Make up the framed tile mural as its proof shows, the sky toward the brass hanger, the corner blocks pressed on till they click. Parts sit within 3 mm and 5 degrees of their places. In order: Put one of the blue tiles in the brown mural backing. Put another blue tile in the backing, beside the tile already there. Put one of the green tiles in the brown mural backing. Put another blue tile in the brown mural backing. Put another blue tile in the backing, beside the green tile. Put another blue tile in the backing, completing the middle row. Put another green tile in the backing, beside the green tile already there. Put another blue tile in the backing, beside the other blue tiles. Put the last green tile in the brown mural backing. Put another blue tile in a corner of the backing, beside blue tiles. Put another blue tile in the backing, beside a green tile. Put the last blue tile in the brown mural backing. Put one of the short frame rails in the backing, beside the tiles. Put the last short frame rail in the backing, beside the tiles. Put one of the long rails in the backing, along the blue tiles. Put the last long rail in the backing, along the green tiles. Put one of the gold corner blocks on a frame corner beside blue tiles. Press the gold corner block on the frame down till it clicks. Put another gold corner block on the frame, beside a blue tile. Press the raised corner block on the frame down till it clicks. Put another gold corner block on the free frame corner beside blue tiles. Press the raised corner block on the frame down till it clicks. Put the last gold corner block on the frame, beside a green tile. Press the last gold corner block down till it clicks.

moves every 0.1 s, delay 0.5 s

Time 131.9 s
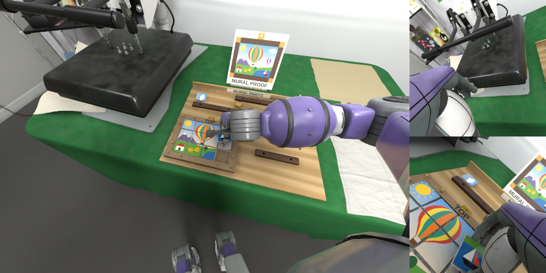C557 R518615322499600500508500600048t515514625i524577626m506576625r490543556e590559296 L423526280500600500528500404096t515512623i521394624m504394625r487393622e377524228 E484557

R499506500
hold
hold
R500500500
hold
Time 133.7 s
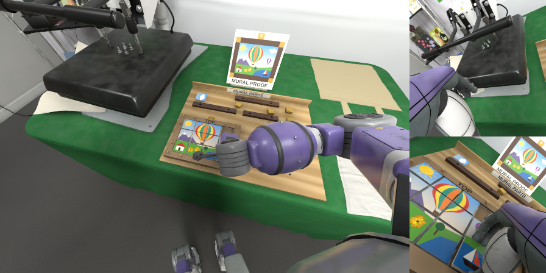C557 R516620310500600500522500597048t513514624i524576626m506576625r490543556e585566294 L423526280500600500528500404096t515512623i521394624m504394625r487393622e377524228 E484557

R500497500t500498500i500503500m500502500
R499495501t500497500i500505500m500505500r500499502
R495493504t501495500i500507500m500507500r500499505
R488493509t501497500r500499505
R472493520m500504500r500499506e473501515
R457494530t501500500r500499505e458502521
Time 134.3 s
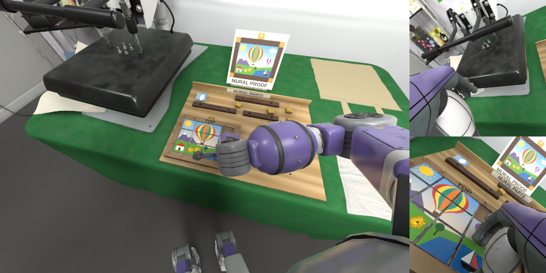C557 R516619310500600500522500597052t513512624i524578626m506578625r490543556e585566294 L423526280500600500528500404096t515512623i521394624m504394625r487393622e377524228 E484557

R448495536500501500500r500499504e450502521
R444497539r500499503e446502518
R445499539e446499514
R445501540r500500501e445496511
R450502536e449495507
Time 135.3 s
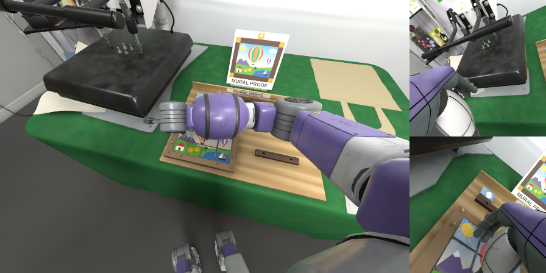C557 R477616337500600499523501597063t515508624i524585626m506586625r490540566e547565307 L423527280500600500528500404096t515512623i521394624m504394625r487393622e377524228 E484557

R500506500
R500507500
R500506499
R501504499
hold
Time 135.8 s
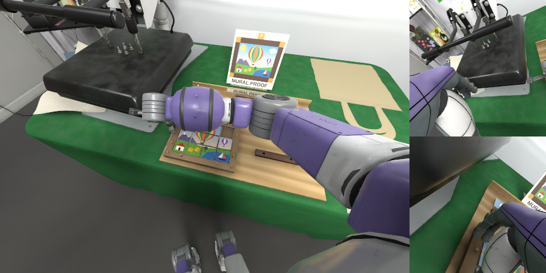C557 R469618343500600499524501597063t515508624i524585626m506586625r490540566e538565307 L423526280500600500528500404096t515512623i521394624m504394625r487393622e377524228 E484557

R503501500
R504500499
R504500499
R504500499
R503500500
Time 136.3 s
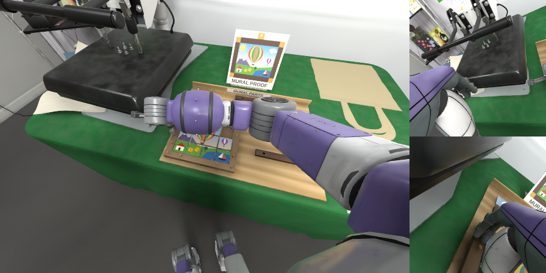C557 R470620343499600500524500597063t515508624i524585626m506586625r490540566e538566306 L423526280500600500528500404096t515512623i521394624m504394625r487393622e377524228 E484557

R502497500
R500493500
R500488500
R500485500
R501489500
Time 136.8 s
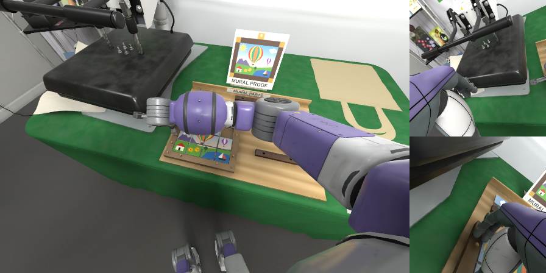C557 R472620342499600500524500597063t515508624i524585626m506586625r490540566e541566306 L423526280500600500528500404096t515512623i521394624m504394625r487393622e377524228 E484557

hold
hold
hold
R500499500
R500498500500499500500
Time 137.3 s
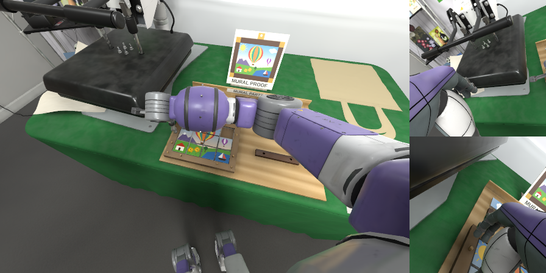C557 R472615342499600500524500597063t515508624i524585626m506586625r490540566e541564308 L423526280500600500528500404096t515512623i521394624m504394625r487393622e377524228 E484557

R502497503500496500500
R505498507500490499500
R512498517500477499500e530487507
R518498525500464500500e546482508
R523498531500456500500e553479505
R524500532499453500500e548479502
R522499530499456500500e537478501
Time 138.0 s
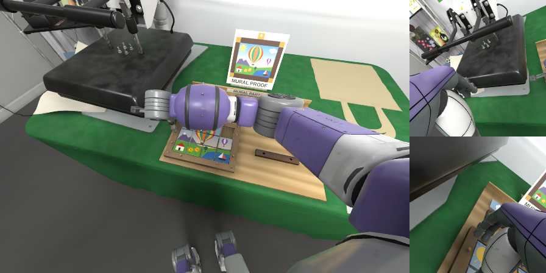C557 R472614343500600500521500598063t515508624i524585626m506586625r490540566e544563308 L423526280500600500528500404096t515512623i521394624m504394625r487393622e377524228 E484557

R520500526499461501500e524477503
R519499526500464501500
R517499525500467501500
R516499523500469501500
R512499519501474501500
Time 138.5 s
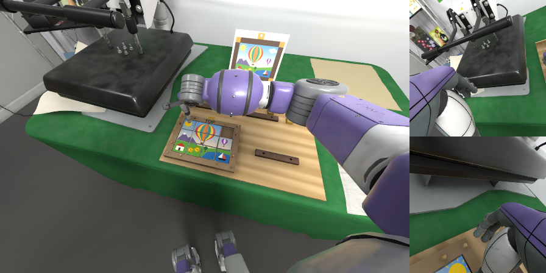C557 R482613357501600499454501589063t515508624i524585626m506586625r490540566e565553311 L423526280500600500528500404096t515512623i521394624m504394625r487393622e377524228 E484557

R508500513501481501500
R505500507500488500500
hold
hold
hold
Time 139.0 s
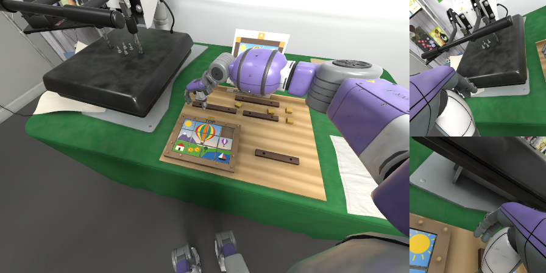C557 R491613369501600499412501548063t515508624i524585626m506586625r490540566e566548312 L423526280500600500528500404096t515512623i521394624m504394625r487393622e377524228 E484557

hold
R501500500
R502500500 B501501500
R504500499 B502503501
R506500499 B502504502
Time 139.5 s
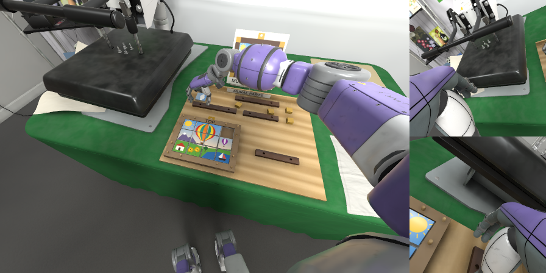C557 R493613372500600500406500534063t515508624i524585626m506586625r490540566e564549313 L423526280500600500528500404096t515512623i521394624m504394625r487393622e377524228 E484557

R507500498 B503505502
R510500498 B504506502
R513500498500501500500 B505508502
R514501498 B506509503
R515500497 B507510504
R516500496500501500500 B507511504
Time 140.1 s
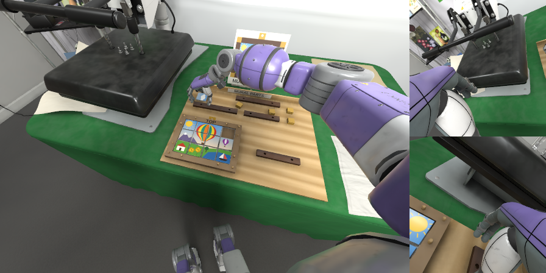C557 R495613371500600500406500534063t515508624i524585626m506586625r490540566e566549312 L423526280500600500528500404096t515512623i521394624m504394625r487393622e377524228 E484557

R518500496 B507512504
R519500495500501500500e517495494 B508513504
R520500495 B508513505
R521500496500501500500 B509514505
R523501495 B509514505
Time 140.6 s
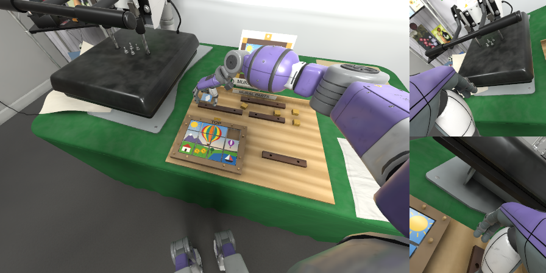C557 R502613370500600500406500535063t515508624i524585626m506586625r490540566e573549310 L423526280500600500528500404096t515512623i521394624m504394625r487393622e377524228 E484557

R522500495500501500500 B509514505
R521500495 B509514505
R523500494499501500500 B509515505
R522501494499501500500 B509515505
R521500495500501500500 B509514505
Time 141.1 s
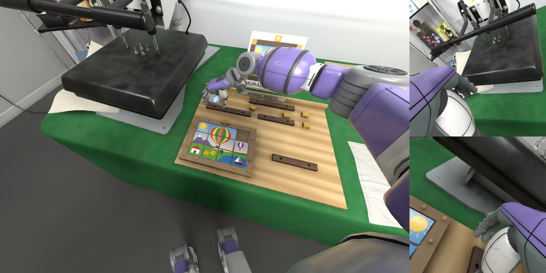C557 R512613368500600500407500537063t515508624i524585626m506586625r490540566e581547306 L423526280500600500528500404096t515512623i521394624m504394625r487393622e376524228 E484557

R520499495500501500500 B509514505
R521500495500501500500 B509513505
R520501495500501500500 B508513505
R517500495500501500500 B507512504
R516500495 B507511504
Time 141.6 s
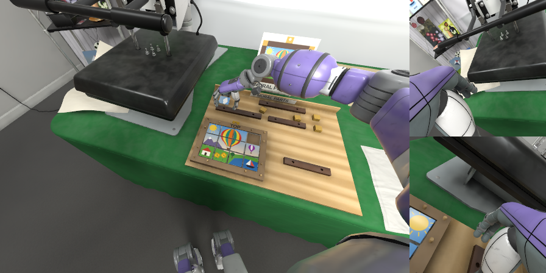C557 R524613365500600500408500539063t515508624i524585626m506586625r490540566e590546301 L423526280500600500528500404096t515512623i521394624m504394625r487393622e376524228 E484557

R515500496 B507510503
R514501497500501500500 B506509503
R511500497 B505507503
R510500497 B504506503
R508500498 B503505502
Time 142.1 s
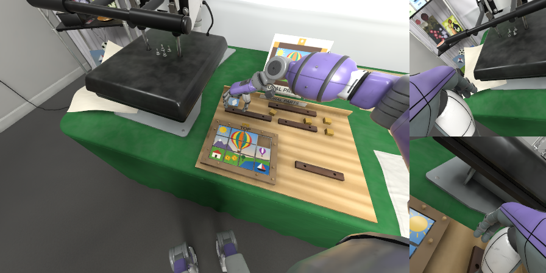C557 R534613362500600500408500540063t515508624i524585626m506586625r490540566e597545297 L423526280500600500528500404096t515512623i521394624m504394625r487393622e377524228 E484557

R506501499 B502504501
R503500499
R502500499
hold
hold
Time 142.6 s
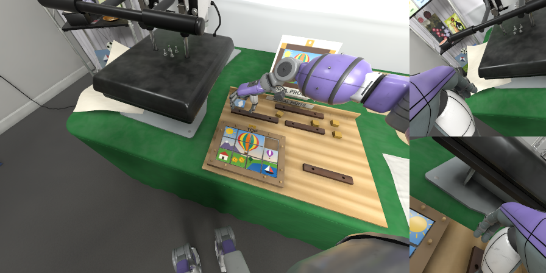C557 R540613361500600500409500541063t515508624i524585626m506586625r490540566e600544293 L423526280500600500528500404096t515512623i521394624m504394625r487393622e377524228 E484557

hold
hold
R502500513500498500500
R504500528500497500500
R505500541500495500500
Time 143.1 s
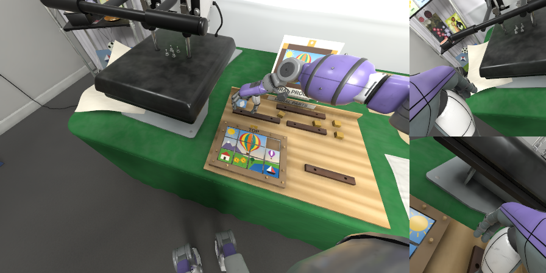C557 R541613360500600500409500541063t515508624i524585626m506586625r490540566e601544293 L423526280500600500528500404096t515512623i521394624m504394625r487393622e377524228 E484557

R506501547500494500500
R504504539500495500500
R503510528500497500500
R502514514
R501515505
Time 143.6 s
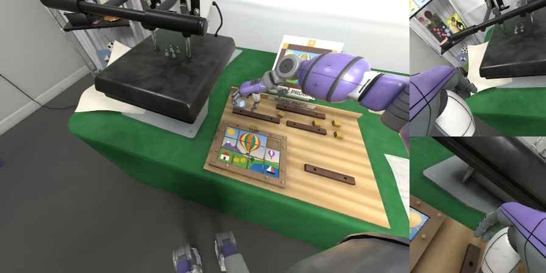C557 R542613368500600500408500538063t515508624i524585626m506586625r490540566e594547299 L423526280500600500528500404096t515512623i521394624m504394625r487393622e377524228 E484557

R501511501
hold
R500501500
hold
hold
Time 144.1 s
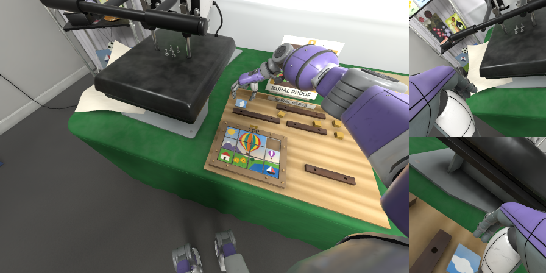C557 R544617382499600499405499532063t515508624i524585626m506586625r490540566e576551308 L423526280500600500528500404096t515512623i521394624m504394625r487393622e377524228 E484557

R501504500
R500509500
R500512500500499500500
R500512500
R500510500
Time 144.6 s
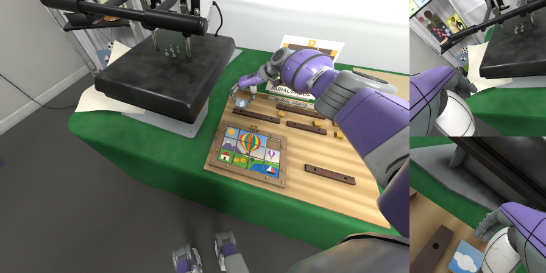C557 R544620382500600500405500532063t515508624i524585626m506586625r490540566e575551308 L423526280500600500528500404096t515512623i521394624m504394625r487393622e377524228 E484557

R500506500
R500503500
R500502500
hold
hold
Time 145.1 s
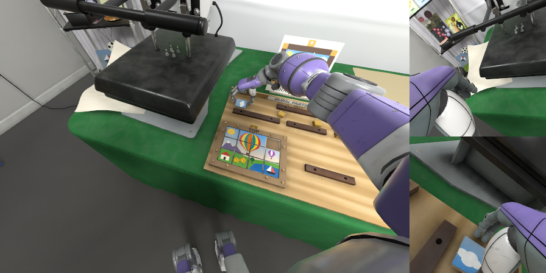C557 R544624382500600500405500532063t515508624i524585626m506586625r490540566e571554309 L423526280500600500528500404096t515512623i521394624m504394625r487393622e377524228 E484557

Rt500505500i500496500m500496500
Rt500510500i500491500m500495500
Rt500505500i500496500
Rt500505500i500495500m500495500
Rt500504500i500495500m500495500
hold
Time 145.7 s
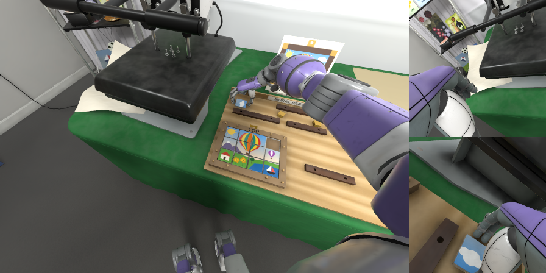C557 R544625383499600500405499532062t515508624i524585626m506585625r490540566e570554309 L423526280500600500528500404096t515512623i521394624m504394625r487393622e377524228 E484557

Rt500505500
Rt500502500i500499500m500499500
Rt501507499i499497499m500498499r500500498
Rt501511499i499495499m500495499r500500497
R501501500t501512499i499494499
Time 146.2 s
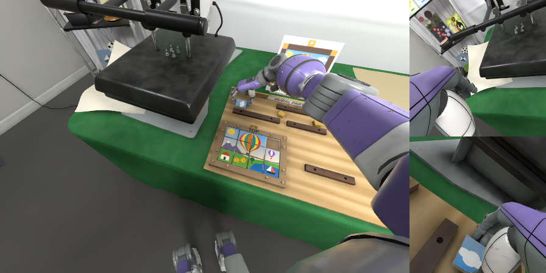C557 R544625383499600500405499532052t515512625i524580626m506577625r490540566e570554309 L423526280500600500528500404096t515512623i521394624m504394625r487393622e377524228 E484557

R500496500t501513499i500495500m500493499r500500497
R500489500r500500497
R501483499i500495500m500492499
R502482494500496500500t500512498m500492498r500500497
R507484483500488500500e522490494
R512487470500477500500r500501497e526491491
R519491454500466500500
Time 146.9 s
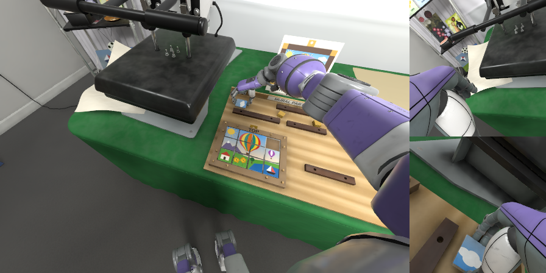C557 R544624382500600500405500532048t515515624i524578625m506577625r490540562e572553309 L423526280500600500528500404096t515512623i521394624m504394625r487393622e377524228 E484557

R522496444499459500500
R524498439499455500500r500501498
R524500437499453500500
R524500437499452500500e525492483
R525501438498453500500r500501499e524490482
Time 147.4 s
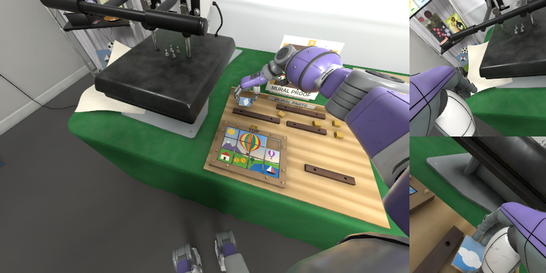C557 R547616374500600501400500509048t515514624i524577626m506576625r490541558e584549304 L423526280500600500528500404096t515512623i521394624m504394625r487393622e377524228 E484557

R523501441498456500500e522491482
R520503448498461500500e519493483
R515504461499470500500
R510506476499482500500
R504506490499492500500
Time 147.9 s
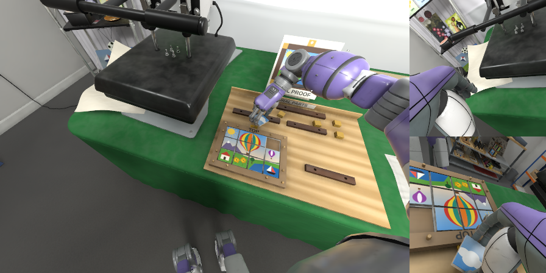C557 R560615342501600501425501434048t515514624i524577626m506576625r490542556e599546294 L423526280500600500528500404096t515512623i521394624m504394625r487393622e377524228 E484557

R501507497
R499506500
R500505500
hold
hold
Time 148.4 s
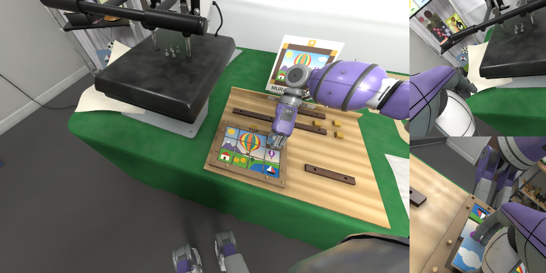C557 R568617322500600501467501406048t515514624i524577626m506576625r490543555e605544288 L423526280500600500528500404096t515512623i521394624m504394625r487393622e377524228 E484557

hold
R500500501500499500500
R500501502500497500500
R500502501
R500502500
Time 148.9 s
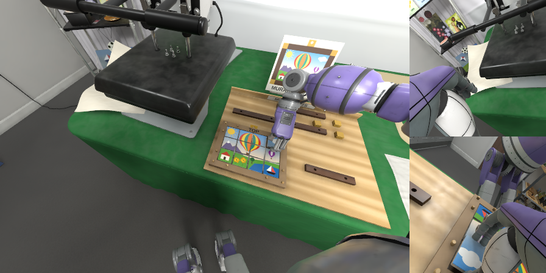C557 R568619322500600500468500405048t515514624i524577626m506576625r490543555e605545289 L423526280500600500528500404096t515512623i521394624m504394625r487393622e377524228 E484557

hold
hold
hold
Rt500506499i500498499m500496499
R500499500t501500500i500499500m500499500
Rt500499500i500501500m500501500
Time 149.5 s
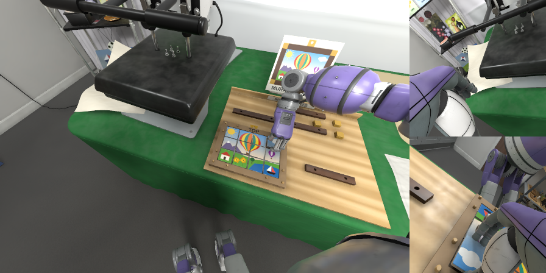C557 R568620322500600500471500404048t515514624i524577626m506576625r490543555e604545289 L423526280500600500528500404096t515512623i521394624m504394625r487393622e377524228 E484557

R500498500t500499500i500502500m500502500
R500497500t500499500i500503500m500503500
R501495500t500497500i500505500m500505500r500499502
R505493497t500495500i500507500m500507500r500499505
R512493492t500496500i500505500r500498508
R526493482500501500500t500498500r500498506
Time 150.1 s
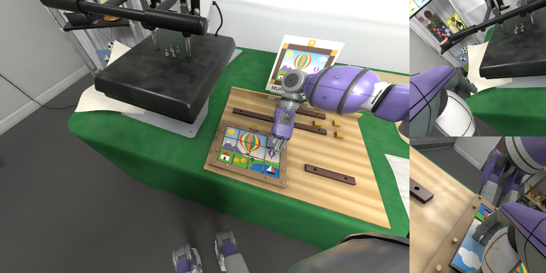C557 R568620322500600500471500404050t515512624i524578625m507577625r490543555e604545289 L423526280500600500528500404096t515512623i521394624m504394625r487393622e377524228 E484557

R540494473r500499505
R549496466500501500500r500500503
R550498465
R552500464499501500500
R551502464r500500501
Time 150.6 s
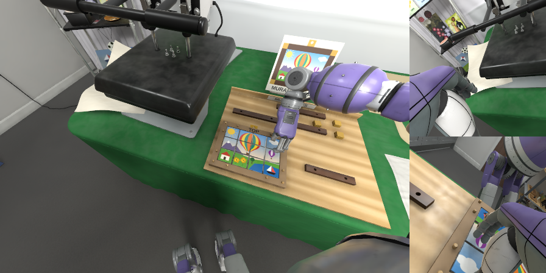C557 R571617320500600500471500404062t515508624i524585625m507585625r490541562e609542285 L423526280500600500528500404096t515512623i521394624m504394625r487393622e377524228 E484557

R547504467500501500500
R542505471500501500500
R527506482
R513507492
R503507497
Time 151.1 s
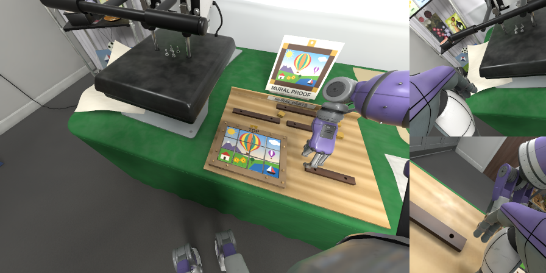C557 R596615303500600500469500405063t515508624i524585625m507585625r490541565e620529268 L423526280500600500528500404096t515512623i521394624m504394625r487393622e377524228 E484557

R500505500
hold
hold
R500500500
hold
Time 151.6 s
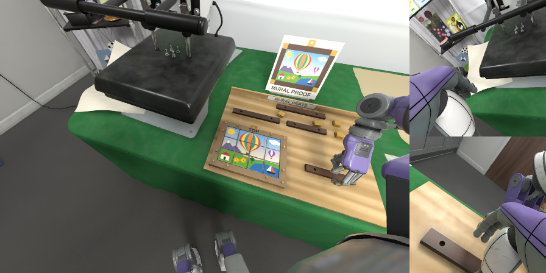C557 R611618292500600500468500405063t515508624i524585625m507585625r490540566e622524263 L423526280500600500528500404096t515512623i521394624m504394625r487393622e377524228 E484557

Rt500504500i500497500m500497500
Rt500509500i500492500m500492500
Rt500503500i500499500m500499500
Rt500507500i500497500m500497500r500500499
Rt500503500i500496500m500496500r500499500
Rt500504500r500499500
Rt500504500i500495500m500495500
Ri500499500m500499500r500501500
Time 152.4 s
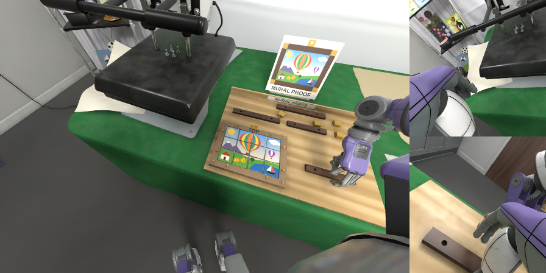C557 R611619292500600500468500405052t515513624i524580625m507580625r490540566e622525263 L423526280500600500528500404096t515512623i521394624m504394625r487393622e377524228 E484557

Rt500507499i499497499m500497499r500501498
Rt500499500i500499500m500499500r500501500
R500501500t500503500i500497500m500497500r500500499
R500505500t499498500i500500501m500500501r500500501
R500509500
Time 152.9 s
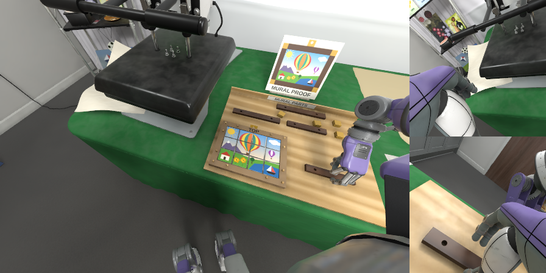C557 R611619292500600500468500405042t515518624i524576626m507575625r490540566e622524263 L423526280500600500528500404096t515512623i521394624m504394625r487393622e377524228 E484557

R500510500t500498500i500501500m500501500
R500509500
R500507500
R500505500
hold
